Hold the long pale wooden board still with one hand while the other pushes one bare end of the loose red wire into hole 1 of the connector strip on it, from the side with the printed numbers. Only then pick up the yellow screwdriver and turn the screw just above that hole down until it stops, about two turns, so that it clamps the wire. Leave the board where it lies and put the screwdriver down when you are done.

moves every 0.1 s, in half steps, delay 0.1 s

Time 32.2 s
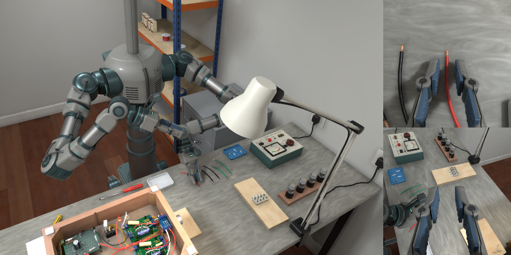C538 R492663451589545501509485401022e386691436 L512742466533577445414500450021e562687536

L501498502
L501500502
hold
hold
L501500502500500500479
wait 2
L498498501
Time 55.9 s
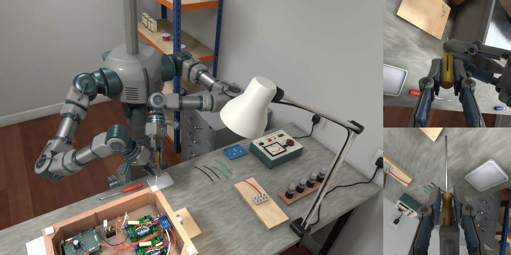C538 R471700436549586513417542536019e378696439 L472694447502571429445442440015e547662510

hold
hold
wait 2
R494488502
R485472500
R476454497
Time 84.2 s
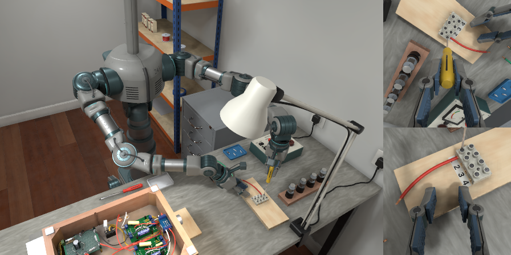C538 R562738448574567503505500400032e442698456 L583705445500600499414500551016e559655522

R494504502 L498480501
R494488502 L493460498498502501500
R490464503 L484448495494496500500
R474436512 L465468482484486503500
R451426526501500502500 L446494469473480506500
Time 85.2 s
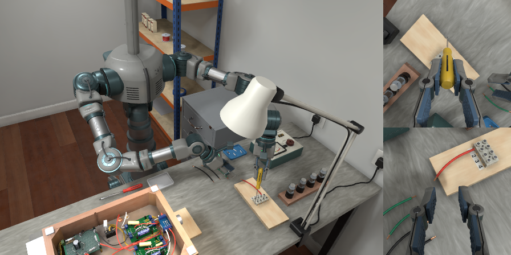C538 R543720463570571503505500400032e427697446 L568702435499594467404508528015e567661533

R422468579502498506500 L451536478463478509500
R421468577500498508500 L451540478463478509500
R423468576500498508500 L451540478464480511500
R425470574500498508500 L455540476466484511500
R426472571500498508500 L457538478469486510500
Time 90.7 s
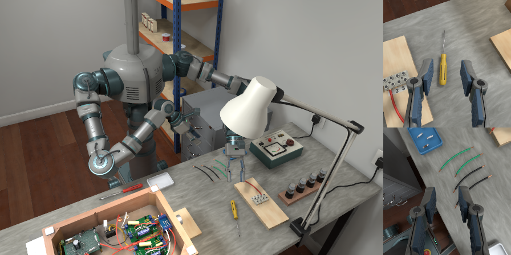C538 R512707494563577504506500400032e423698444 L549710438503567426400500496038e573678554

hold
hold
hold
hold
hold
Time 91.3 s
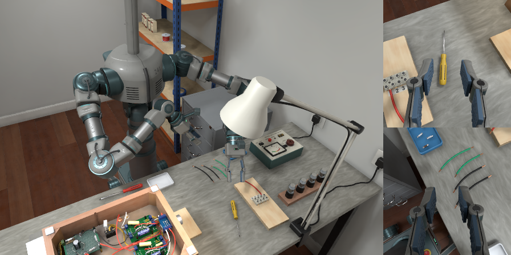C538 R512707494563577504506500400032e423698444 L549710438503567426400500496038e573678554

done
